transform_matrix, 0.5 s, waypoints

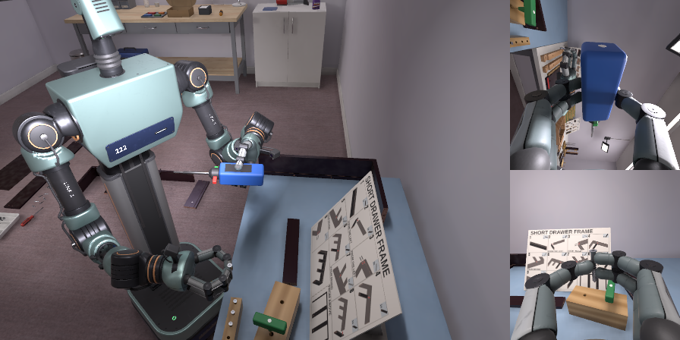R 643 -102 1105, 77 64 3, 64 -77 1, 1, tips 0 -11 129, 12 7 130, -12 8 130. L 502 57 1199, 53 -85 0, 9 6 99, 35, tips 0 29 146, 12 -23 144, -12 -23 144. Base. Camera 977 -333 1693, -57 54 -62, 71 70 -4
right matrix: -0.031 0.641 0.767 0.643 -0.008 -0.767 0.641 -0.102 0.999 0.014 0.029 1.105; gripper: 0.001; thumb: 0.000 -0.011 0.129; index: 0.012 0.007 0.130; middle: -0.012 0.008 0.130
left matrix: 0.845 0.088 0.528 0.502 0.525 0.058 -0.849 0.057 -0.105 0.994 0.003 1.199; gripper: 0.035; thumb: 0.000 0.029 0.146; index: 0.012 -0.023 0.144; middle: -0.012 -0.023 0.144
base: 0.000 0.000 0.000

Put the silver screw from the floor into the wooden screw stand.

right matrix: -0.031 0.640 0.768 0.643 -0.005 -0.768 0.640 -0.100 0.999 0.016 0.028 1.106; gripper: 0.000; thumb: 0.000 -0.009 0.128; index: 0.012 0.005 0.129; middle: -0.012 0.005 0.129
left matrix: 0.845 0.088 0.528 0.501 0.525 0.060 -0.849 0.059 -0.106 0.994 0.005 1.200; gripper: 0.020; thumb: 0.000 -0.011 0.128; index: 0.012 0.009 0.128; middle: -0.012 0.010 0.128
base: 0.009 -0.022 -0.052
